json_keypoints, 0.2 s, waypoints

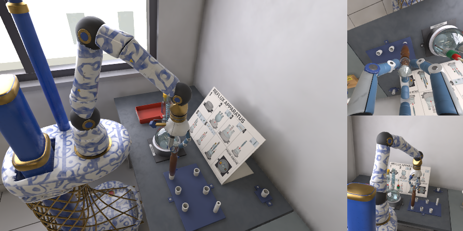R 377 -187 242, 0 0 -100, 73 68 0, 27, tips 0 -22 147, 18 10 147, -18 11 147. Camera 138 -691 881, 30 69 -65, 94 -35 7
{"arm": {"points": [376.7, -187.2, 361.7, 360.2, -203.2, 241.6, 394.1, -171.4, 241.7], "thumb": [0.0, -22.2, 146.8], "index": [17.8, 10.5, 146.9], "middle": [-18.1, 10.5, 147.0]}}

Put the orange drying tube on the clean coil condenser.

{"arm": {"points": [376.7, -187.2, 361.5, 366.1, -197.7, 241.4, 388.2, -176.9, 241.5], "thumb": [0.0, -13.8, 143.6], "index": [7.1, 3.7, 141.8], "middle": [-8.9, 4.8, 142.1]}}
